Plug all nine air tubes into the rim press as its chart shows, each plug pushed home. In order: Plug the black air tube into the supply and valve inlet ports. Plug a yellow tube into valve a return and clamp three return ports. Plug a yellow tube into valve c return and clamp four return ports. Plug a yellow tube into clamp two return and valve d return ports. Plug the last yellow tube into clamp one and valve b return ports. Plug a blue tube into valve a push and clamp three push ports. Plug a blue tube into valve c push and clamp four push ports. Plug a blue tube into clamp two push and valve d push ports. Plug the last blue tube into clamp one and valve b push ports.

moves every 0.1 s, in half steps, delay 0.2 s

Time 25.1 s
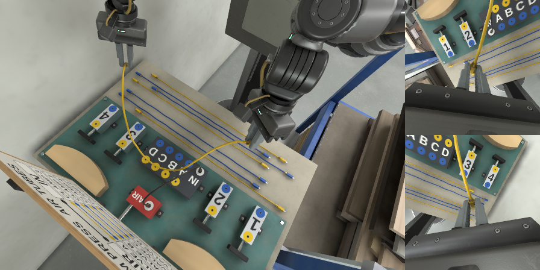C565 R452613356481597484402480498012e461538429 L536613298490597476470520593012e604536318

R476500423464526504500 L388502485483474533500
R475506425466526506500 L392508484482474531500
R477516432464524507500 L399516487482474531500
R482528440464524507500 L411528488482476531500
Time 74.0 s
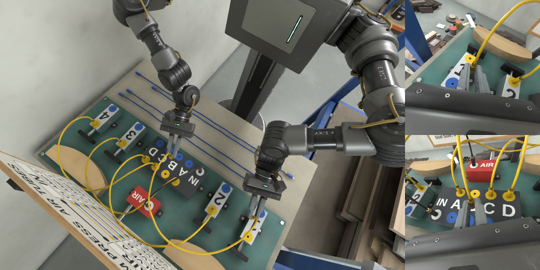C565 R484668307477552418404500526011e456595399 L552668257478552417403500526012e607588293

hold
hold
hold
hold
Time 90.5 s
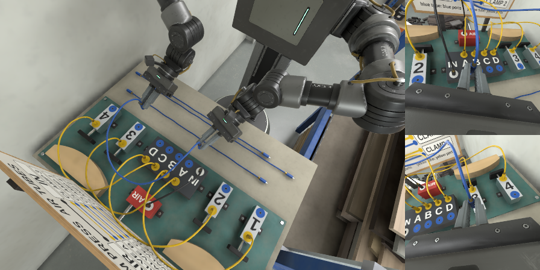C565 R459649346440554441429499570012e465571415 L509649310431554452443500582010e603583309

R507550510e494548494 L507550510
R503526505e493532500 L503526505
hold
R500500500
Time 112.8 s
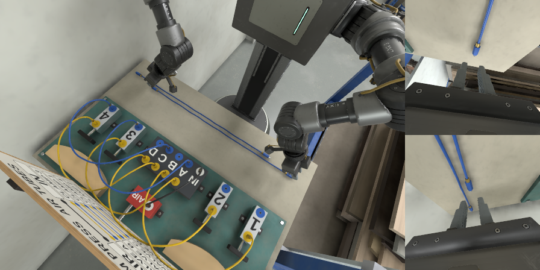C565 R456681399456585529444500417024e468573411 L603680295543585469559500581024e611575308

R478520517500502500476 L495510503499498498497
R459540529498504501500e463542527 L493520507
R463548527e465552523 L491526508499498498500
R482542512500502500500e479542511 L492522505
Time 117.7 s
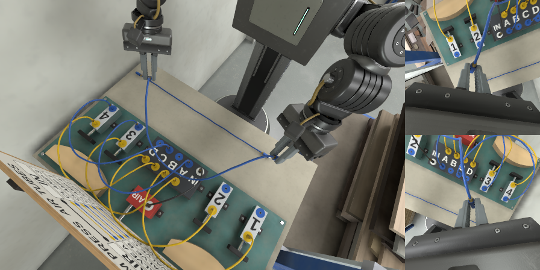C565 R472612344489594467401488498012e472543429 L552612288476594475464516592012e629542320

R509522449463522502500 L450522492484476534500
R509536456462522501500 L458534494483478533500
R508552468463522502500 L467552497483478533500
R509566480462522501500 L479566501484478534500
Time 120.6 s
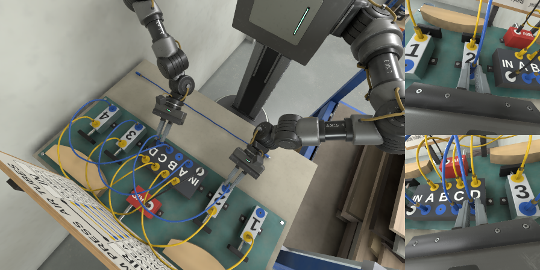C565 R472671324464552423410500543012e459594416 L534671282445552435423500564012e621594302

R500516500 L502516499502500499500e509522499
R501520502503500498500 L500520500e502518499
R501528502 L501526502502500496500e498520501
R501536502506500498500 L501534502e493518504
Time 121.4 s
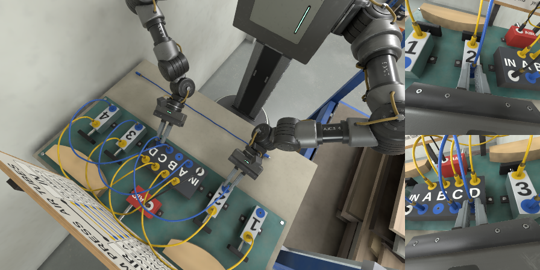C565 R472674324462551423410500544012e460597415 L534674282445551434423500564012e622599302

R501548502e499516498 L501544502
R501524502509496496500e496502505 L500522500507504493500
R500500500506496498500e494486506 L500498500505504497500
R500494500 L500494500503502498500
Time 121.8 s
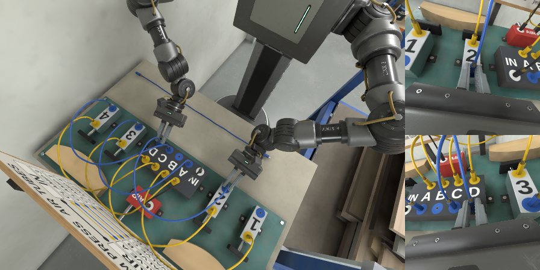C565 R472675324462551422410501544012e459601416 L534675282445551433423500563012e621600302

hold
L501492502
R501494502498500501500
hold
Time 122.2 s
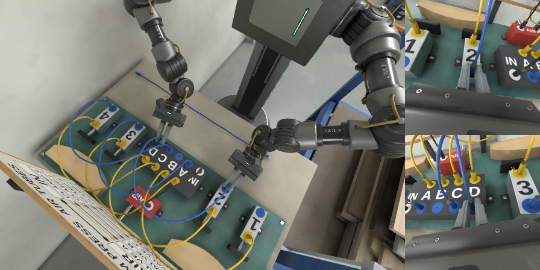C565 R472675323464553423410500543012e458599417 L534675281445553435424500565012e623599302

hold
hold
R501494502498500501512 L501492502498500501512
hold
hold
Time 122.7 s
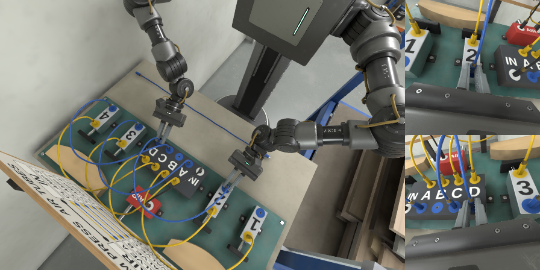C565 R472675323464553423410500543012e458599417 L534675281445553436424499564012e623599302

hold
R506500513 L505502504
R515494531 L508498509
R529484552506496501500 L514490517500504493500
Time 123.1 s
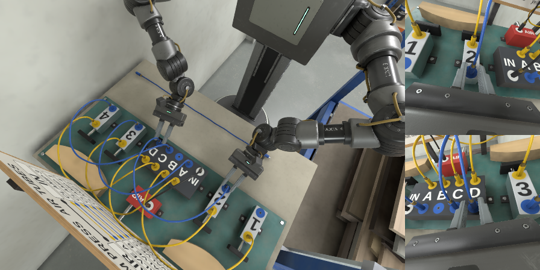C565 R472674324464552423410500543024e458599417 L534673282445553435424499564024e623598302

R540474569517490504500 L519484526501512483500
R541468571526484507500 L522480526503518475500
R538470566533480510500 L522484524504520469500
R531474559536480512500e517428489 L523488521505522468500
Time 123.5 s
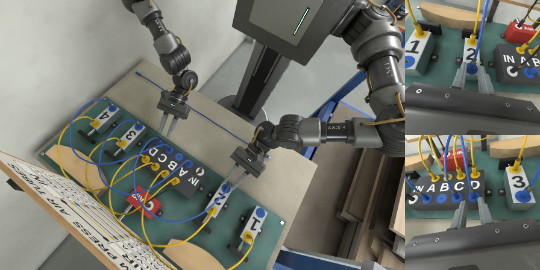C565 R477672332466555424408498540024e456596421 L536672284446555437426503567024e624596302

R526474555536480512500e522422486 L523492521506522465500
R522474555536480512500 L526492521506522465500
R520476556536480512500 L525490524504524466500
R514480558537480509500 L528492525504524466500
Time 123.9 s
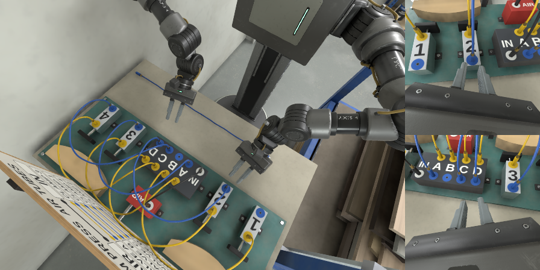C565 R483667342471567432405486527024e458584420 L540670288449566445436514576024e625588302

R508482557537480509500 L530494524504524466500
R503486556537478509500 L532496524506522465500
R497488557535478510500 L534496526506522465500
R489492560535478510500 L535496528504522466500
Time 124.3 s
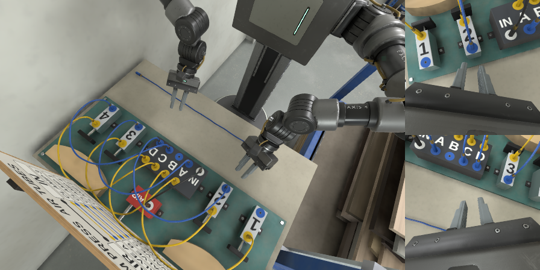C565 R487662354474581447404474507024e461573420 L546668293459579455456525586024e624580303

R484494563535480510500 L539500530504524466500e480466513
R478500562535480510500 L540502529504524466500
R471502562535480510500 L542502528504522466500
R463508564535480510500 L543504529504522466500
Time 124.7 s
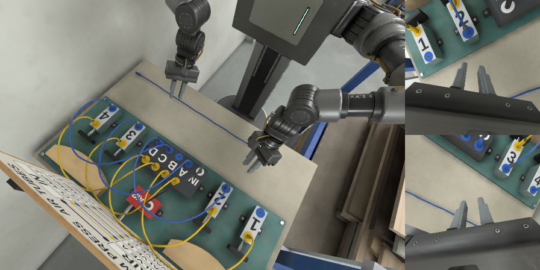C565 R485660366475590463406468486024e461567423 L553667298472588463476531592024e621574305

R457512566535480510500e495488515 L543506529504522466500
R451516568535478510500 L545508528505522463500
R445518569535478510500 L546510530505524463500
R440522570535478510500 L545512528504524466500
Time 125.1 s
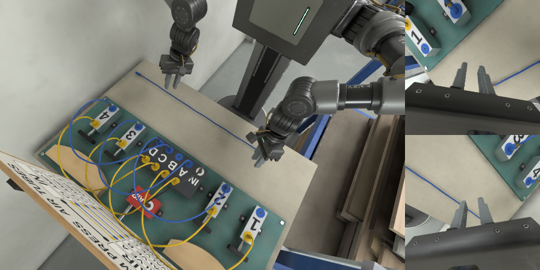C565 R479661378473594481412468467024e460564426 L561668303487594468497531595024e617569308

R436526570535480510500 L543514529504522466500
R433530570535480510500 L541516526504522466500
R429532570535480510500e490518507 L541516526504522466500
R424534571535478510500 L539518523504524466500
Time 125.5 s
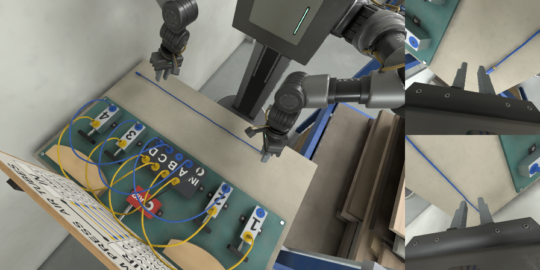C565 R468665391468595499420472447024e458565429 L570670309504596472519527594024e611568310

R422534567534478511500 L536520522506522465500
R421534566534478511500 L532522520506522465500
R422534563534480511500 L525522517504522466500
R427532557534480511500 L520522513504522469500
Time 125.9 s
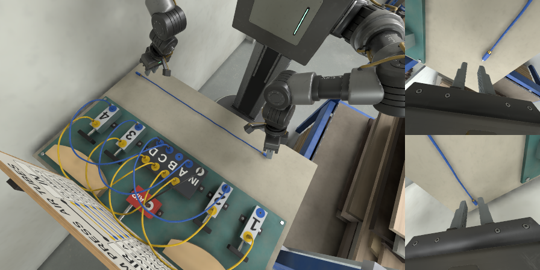C565 R454672405461591516430482431024e455569431 L577674313522594472538518591024e603569313

R438528548530482509500e498528487 L513522508503520472500
R452522536524486508500 L509518503504516476500
R464514526518490505500 L507514503502512482500
R478508517512494504500 L503508501501508490500
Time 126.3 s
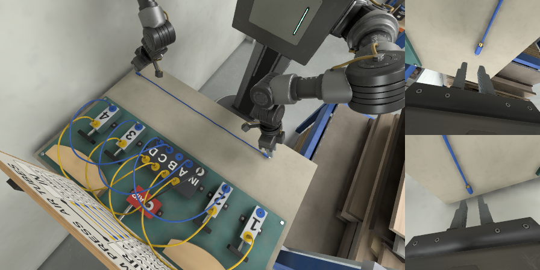C565 R440678416452583529441494419024e453576430 L581678316537588470553506584024e593574316

hold
hold
hold
R502500499
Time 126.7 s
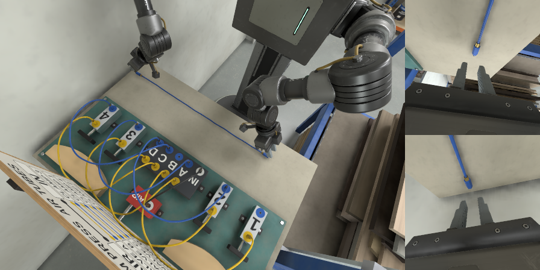C565 R434680420448579534445500416024e453579429 L582680316542585469559500581024e588577318

hold
R505514497497500499497 L495514503502498499497
R513538491 L488536508501496497500
R515552490 L487552509e470544510
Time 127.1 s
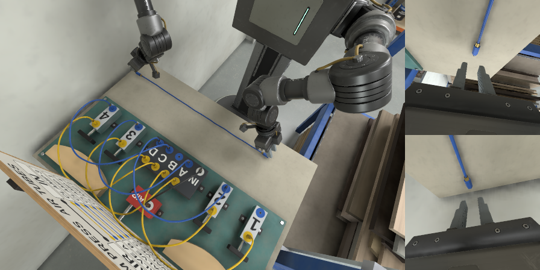C565 R435680420448578534445500416024e454579429 L582680316542585469559500581024e588577318

R510548493500498500500 L492548505e478538507
R503534498 L498534501e489526502
R503522501 L501522502e494516502
R501512502 L501512502
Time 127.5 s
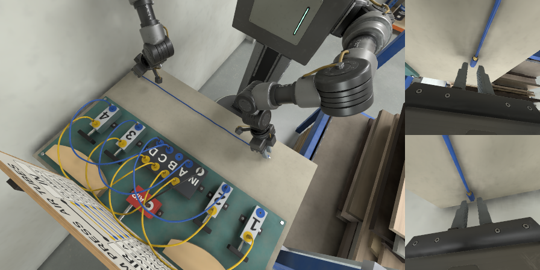C565 R437688418448579533445499416021e454585426 L580688317544585470557499582021e584583320

hold
hold
R498504501502500499479 L500504500500500500479
hold
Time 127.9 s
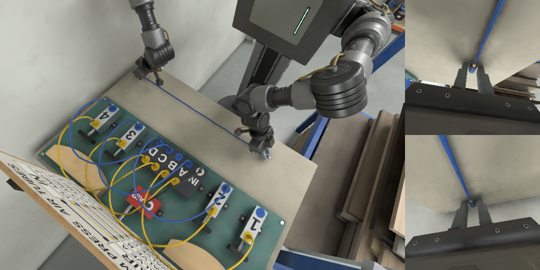C565 R437691418448579533446499416021e454587425 L580691318544585470557500582021e583586320

R500504500500500500500
hold
hold
hold
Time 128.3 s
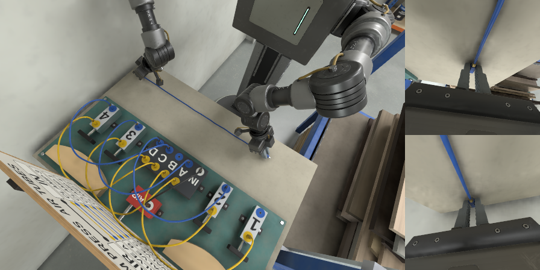C565 R437691419448579533446500416012e454587425 L580691318544585469557500582012e583586320

R511484491498502497500 L502482496501498502500
R525460479497504495500 L506460494502494506500
R542428466492510491500 L508428487500486512500
R554408458489514486500 L513410484501480516500
R556398447485518484500e521404510 L512400478500474519500
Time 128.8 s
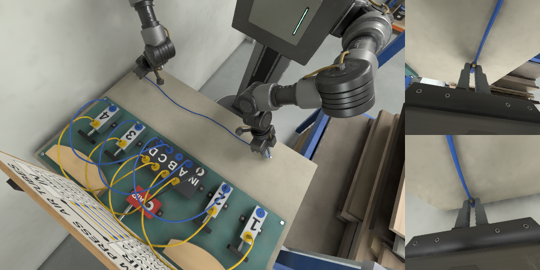C565 R440686416450580533445500417012e455585425 L580686317542586471555501583012e585583319

R551400443485520481500e530400506 L507400474500472519500
R546402434486520483500e534410504 L498402468499472520500
R541404431485520484500e528428510 L495404463498472518500e565412512
R539404427485520484500e529436508 L491404461496472519500e556416521
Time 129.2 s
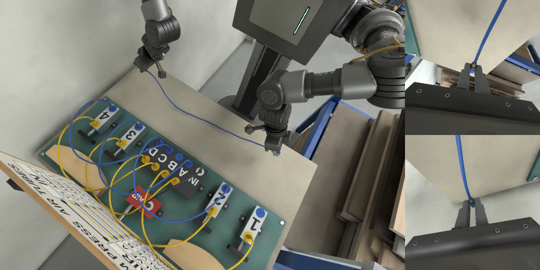C565 R450667406463588529435498424012e458568426 L582667312536591478540507591012e599567315

R537404428483520485500e540430503 L487402461496472519500e554426520
R539404427483520485500e542434499 L485402462496472519500
R539402424482522488500e541444497 L485404462493472519500
R538404423482522488500 L484406460493472519500
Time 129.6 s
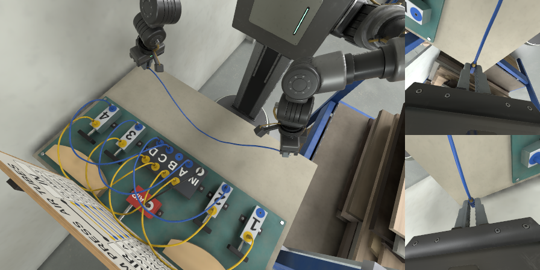C565 R456651394474593525426498432012e465554427 L580651306529594481524512596012e611552317

R535406422481522489500e543456493 L480406463491472520500
R535410422479524490500e548454490 L478408462490470521500
R539412417476524489500e547460488 L477412460488468522500e521454532
R541422416476524489500 L477424458486468523500e517458530
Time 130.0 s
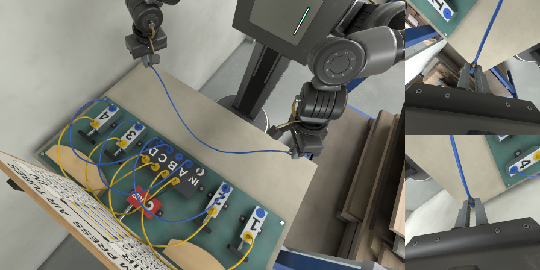C565 R464631377486598515416497446012e473544426 L576630298518597482500519598012e620543321

R539436413475524490500 L476436456483468525500e519472521
R537456414474524493500 L474454457483468525500e521492503
R535472415472524494500 L474470457483468525500e519500497
R535482415472524494500 L476482456481470526500
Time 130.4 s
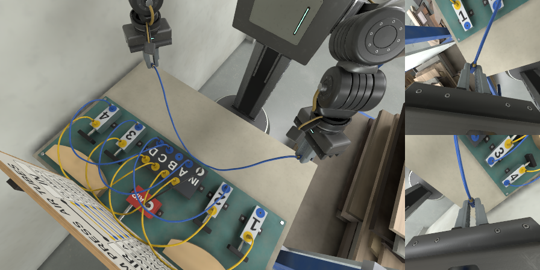C565 R472616361494600501408495461012e480539424 L572616290507597475476526594012e624536326

R535488418472524494500 L477490458481470526500
R534492420471522495500 L477492460481472526500
R534496423470522498500 L478494462481472529500
R532500424470522498500 L478498462480472528500
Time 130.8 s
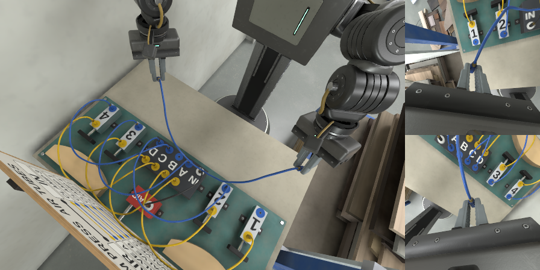C565 R478613344496599484403492478012e482541420 L567613281497594465452530583012e627536324

R531502427467520497500 L479502464480472528500
R531508430467520497500 L480508465478474529500
R528516437467520497500 L482516469479474530500
R526528445468518499500 L485528474479474530500
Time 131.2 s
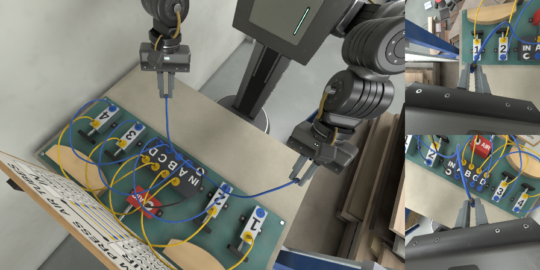C565 R485613330494593465401491493012e481545416 L563613274488587452433529568012e629539322

R525538455468518499500 L490540478479474530500
R520554468468518499500 L494554487479476530500
R519566481466518499500 L497566495479476530500
R513578494466516499500 L503576501479476530500e483566463
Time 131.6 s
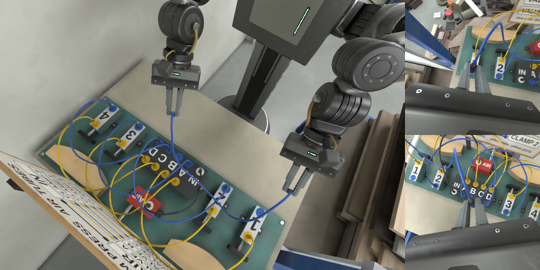C565 R489619319489584447401492508012e478551414 L560618269481576438417522552012e630544318

R511584502466516499500 L505584508479476530500e473576463
R511592510467516497500 L508592512479478530500e458578468
R513600513470514498500 L509600513481480529500e438574478
R512608518477510498500 L511608517485486521500e433578482
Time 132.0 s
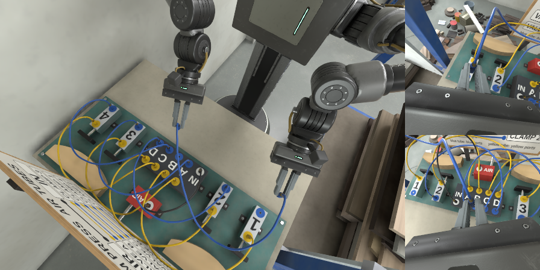C565 R492634318483571432402496520012e471562413 L561633270478562425407509535012e627555312

R510616520486506500500 L512614518492492513500e438584485
R509608518 L512608518e452580488
R511594514 L511594514e466570491
R509568511 L508570512
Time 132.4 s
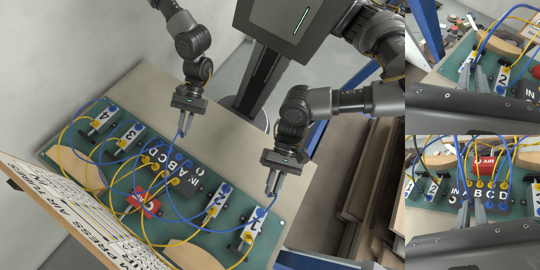C565 R495655321479561424404500527012e467578411 L563654273477553418404500527012e616570308

R507550510 L508550509
R503528505 L504528507
hold
hold
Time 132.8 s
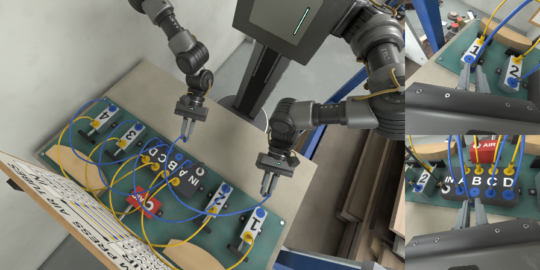C565 R496668323478561424404500527012e466589409 L564668275477553418404500527012e611582306

hold
L500498500
R498500497 L499500496
R491502475 L496502472500498500500
R482508450500498500500 L492506448e553522482
R478512440 L491510434e564534477
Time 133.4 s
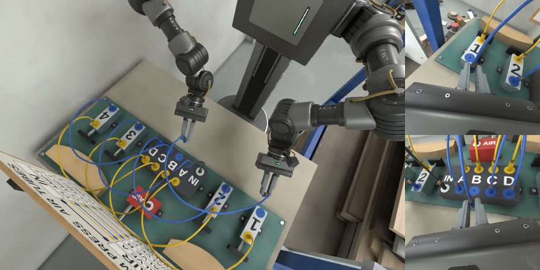C565 R496668323479561424404500527012e466590409 L564668275477553418404500527012e610583306

R481514445 L494514439e561538480
R488510463 L495510460e541530485
R491508479 L496506479e531524492
R494506494 L497504495e517520494
